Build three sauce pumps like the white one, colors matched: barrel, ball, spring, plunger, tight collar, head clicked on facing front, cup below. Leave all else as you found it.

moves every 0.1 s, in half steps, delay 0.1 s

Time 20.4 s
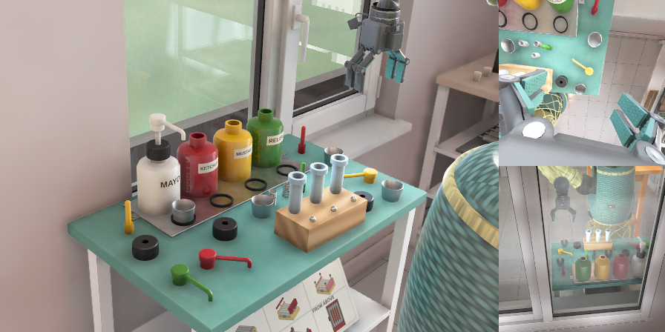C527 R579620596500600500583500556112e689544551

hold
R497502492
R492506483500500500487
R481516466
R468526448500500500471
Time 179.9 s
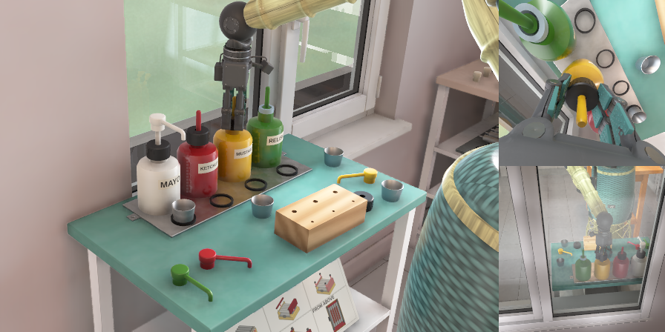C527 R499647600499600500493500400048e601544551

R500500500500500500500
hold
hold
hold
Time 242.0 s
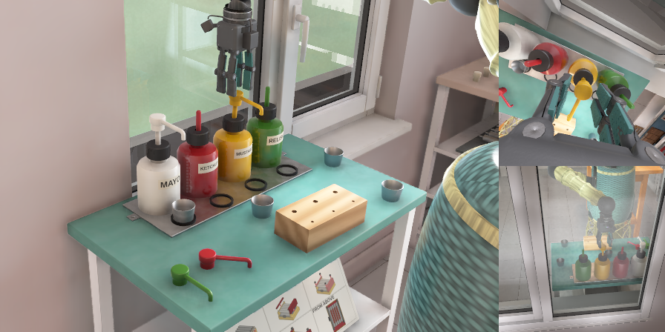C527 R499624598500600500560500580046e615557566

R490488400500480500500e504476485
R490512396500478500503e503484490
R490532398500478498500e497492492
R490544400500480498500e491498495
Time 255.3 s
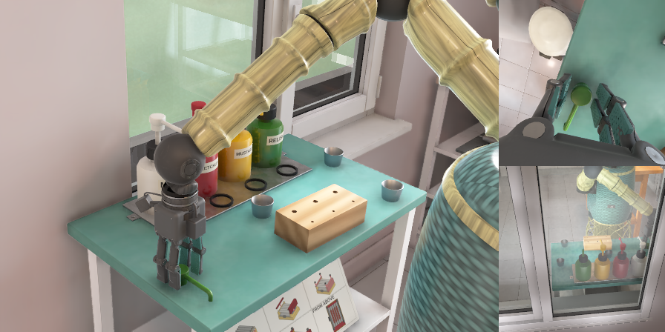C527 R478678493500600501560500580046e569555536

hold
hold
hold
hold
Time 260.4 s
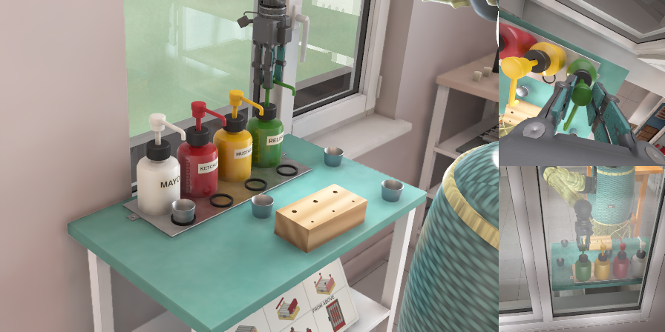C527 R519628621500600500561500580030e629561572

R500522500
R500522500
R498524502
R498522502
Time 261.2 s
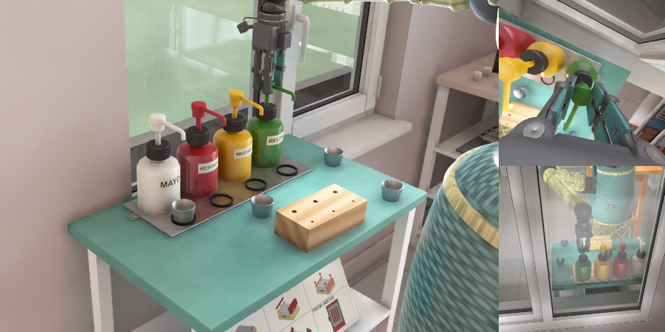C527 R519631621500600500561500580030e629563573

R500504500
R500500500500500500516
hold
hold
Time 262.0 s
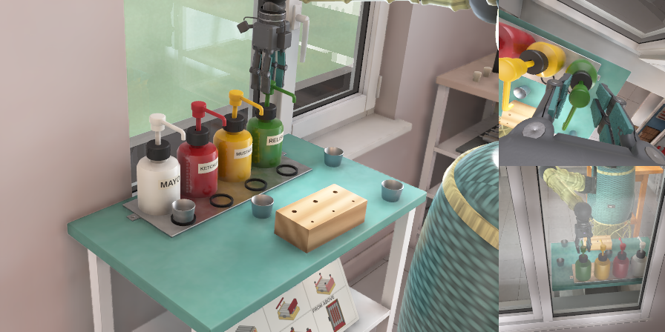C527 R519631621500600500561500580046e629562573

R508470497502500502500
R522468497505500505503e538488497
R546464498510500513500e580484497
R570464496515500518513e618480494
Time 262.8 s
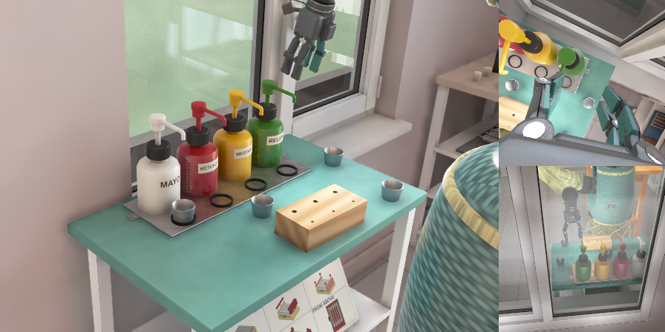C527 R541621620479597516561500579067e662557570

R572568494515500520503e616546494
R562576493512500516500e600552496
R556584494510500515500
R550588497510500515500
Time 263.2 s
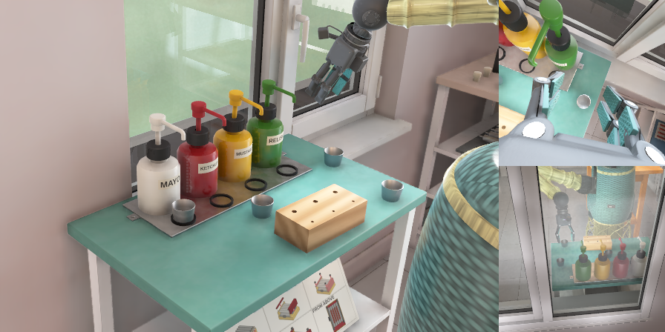C527 R556636619466590526561500579070e687567568

R546590496508500513500
R544590494508500511500e558558498
R538586497507500509500e550558499
R532576498507500509500e542550498
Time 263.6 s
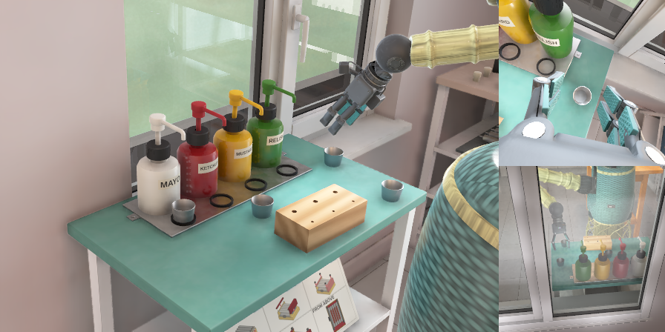C527 R566655619458585532561500579070e702578567

R522554497505500507500e528536498
R514534496503500504500
R506516499
hold
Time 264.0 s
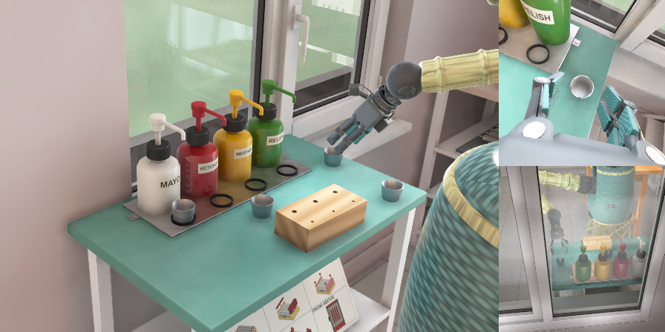C527 R571666618454582535561500579070e709586567

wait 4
R498498498
hold
hold
hold
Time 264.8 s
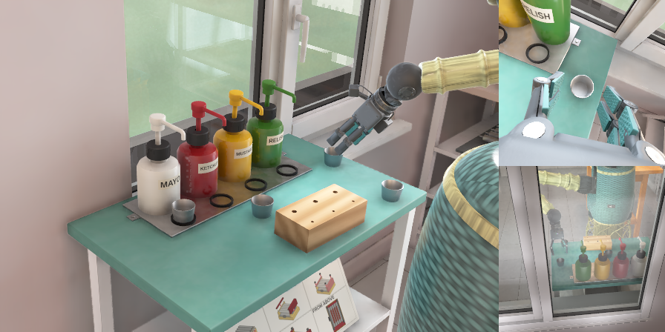C527 R570666618455582535561500579070e709586567

R495510505500500500495
R491522509
R484536514502500500500
R478542517
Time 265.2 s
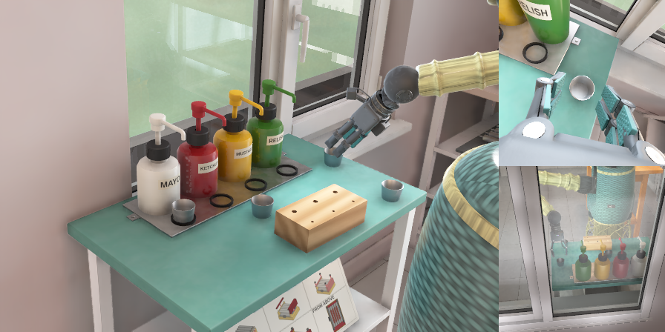C527 R569669620455582535561500579065e707587568

R480534515
R489520508
R496506503
hold
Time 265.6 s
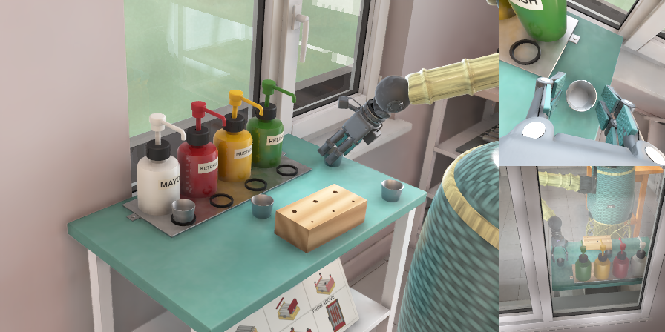C527 R566676622455582535561500579065e701587571

hold
R500500498500500500481
hold
hold
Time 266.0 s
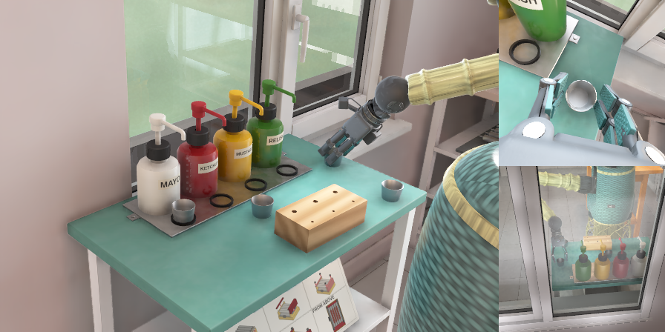C527 R566676622454582535561500579049e701587571

hold
R498498500
R498488498
R493478495
R473472482e486488502
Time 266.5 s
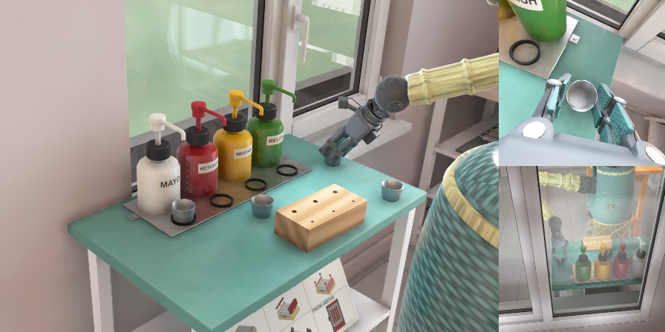C527 R566675623454582535561500579047e701586571

R451472465e463480509
R429474451e441470514
R415474441e426462516
R413480440e422466517
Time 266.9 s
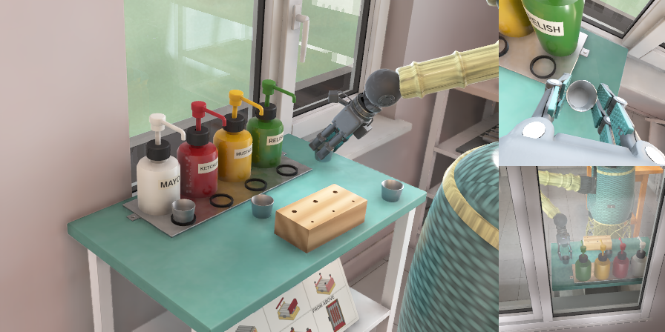C527 R556669616454582536561500579047e694582573

R420486445
R442492460
R464494475
R484496488
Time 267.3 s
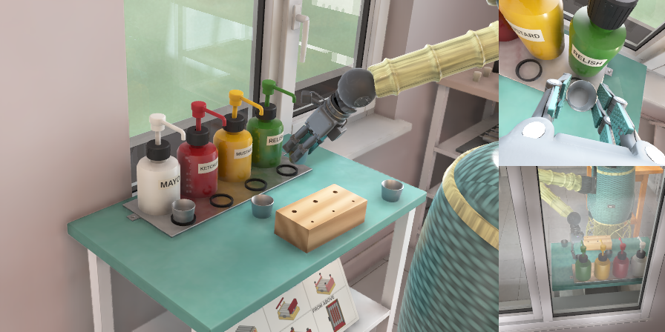C527 R540666605455582536561499579047e678575576

hold
hold
hold
R493504505
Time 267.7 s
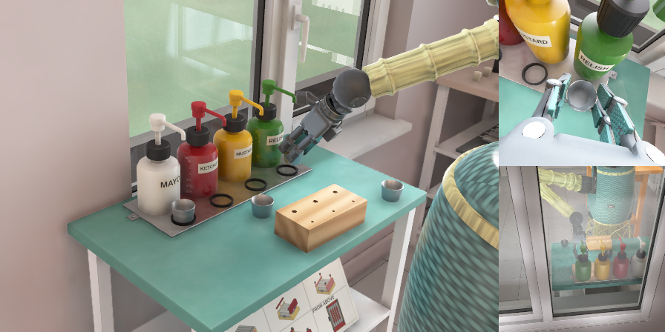C527 R538666603454582536561500579047e676574576

R488510512
R486522514498500500500
R489528510
R495526505500500500500
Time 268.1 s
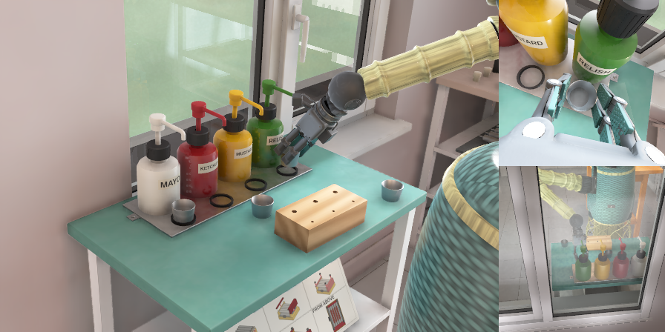C527 R535669606454582535561500579047e673575577

R498522502e495514507
R500518500e497514506
R500514500e497510505
hold
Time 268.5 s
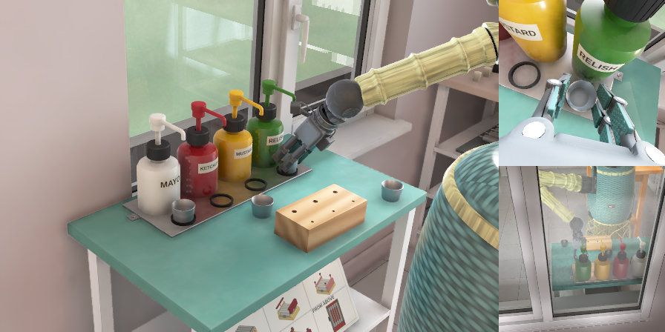C527 R535674606454582535561500579047e672578578

R500502498
hold
hold
R500500500500500500517
hold
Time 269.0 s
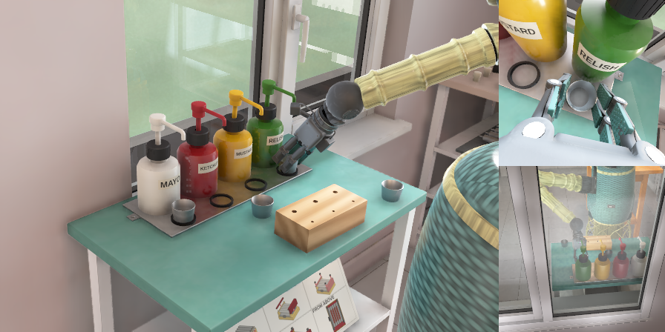C527 R535674606454582535561500579047e671578579

hold
hold
R501494496
R507484493
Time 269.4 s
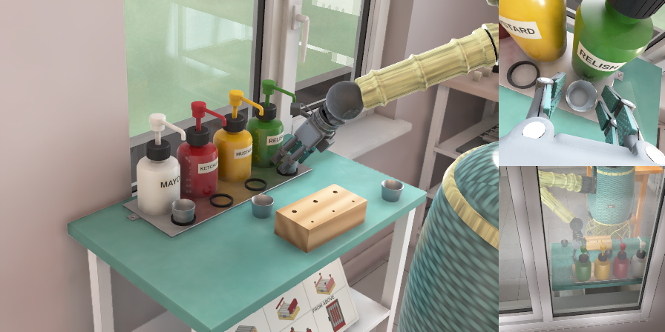C527 R535674606454582535561500579065e671579579

R514474488
R522468483
R535470479500498500500
R553476474500496500500
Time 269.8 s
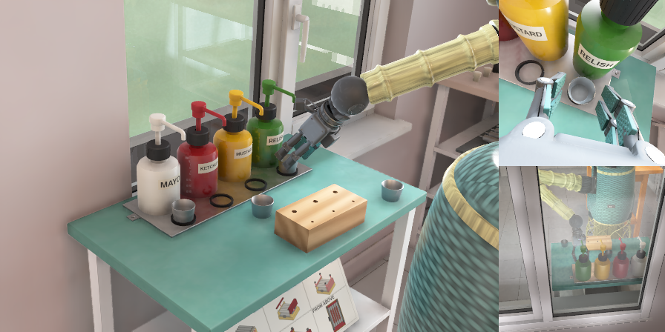C527 R538670604454582535561500579065e676576577

R572482468500494498503e585512476
R588484461500494500503e603524469
R595488458500494500500e614532464
R597492458500494500500e615540458
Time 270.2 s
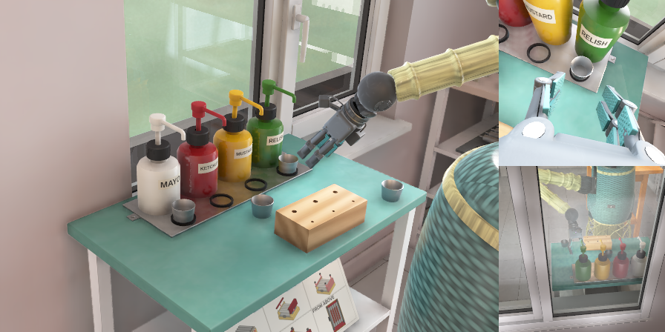C527 R553665598453582534558500581068e693578571

R597496458498492498500e616548451
R597498456498492498500e618564447
R597500456500494498503
R595504458500494500500
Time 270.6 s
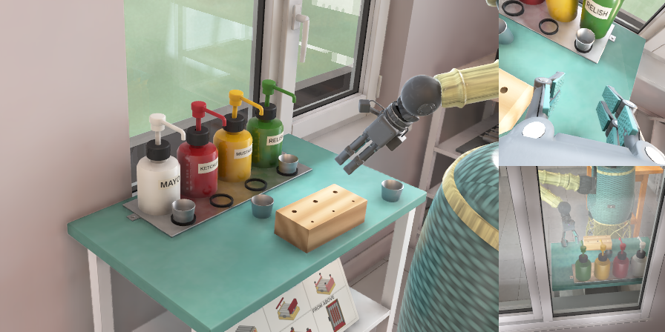C527 R574664589451582531554500584068e719589561

R589506461500494500500
R584508464500494498500
R571508470500494498500
R549506477
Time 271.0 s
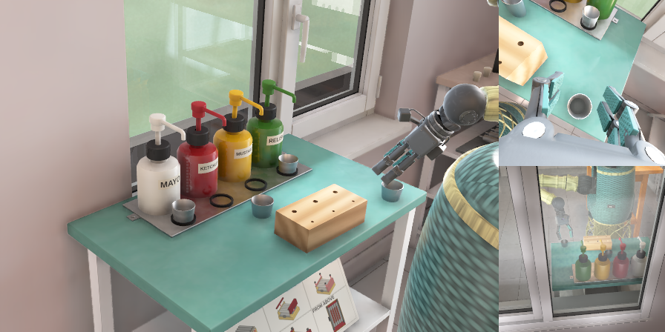C527 R594665580450581529550500587071e742612547

R530504486
hold
hold
R500500500
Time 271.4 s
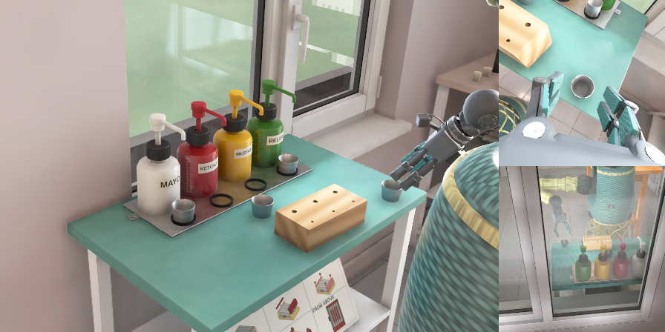C527 R601666577450582528549500587071e749625540

hold
R498504502500498500494
R495512507
R489526510
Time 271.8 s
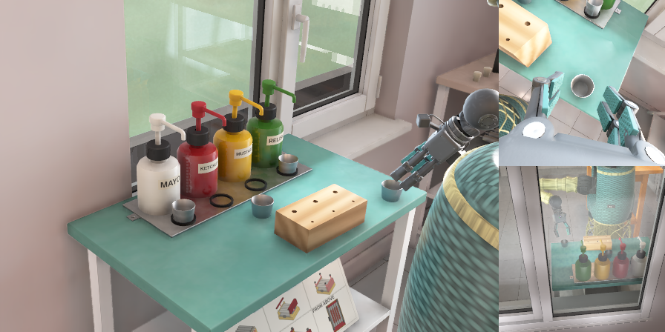C527 R601666577450582528548500588071e749625540

R480538513
R476540514
R481528511
R491514505
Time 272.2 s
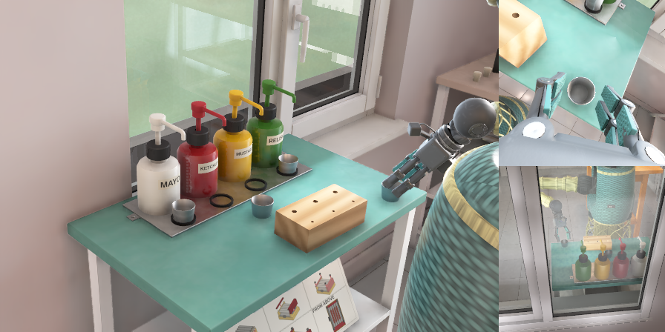C527 R598674580450582528548500588065e745619544

R496506501
hold
hold
R500498498500500500481
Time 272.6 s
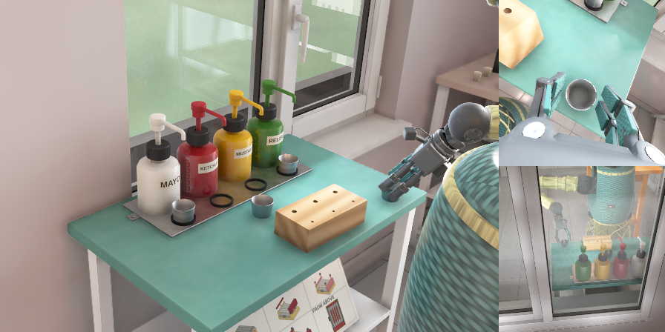C527 R596676581450582528548500588065e744617546

hold
hold
R500500500
R500496500
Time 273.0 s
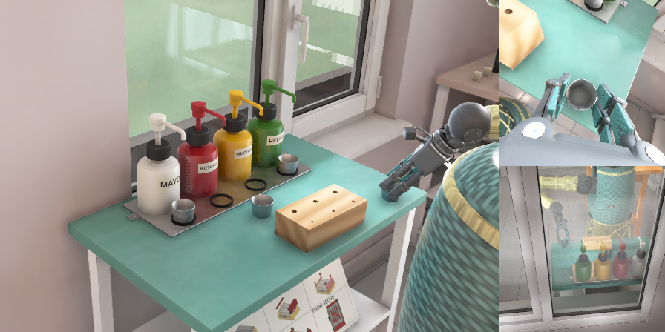C527 R596676581450582528548500588047e744617546

R498486500
R486478500
R460474500500502500500
R434470501
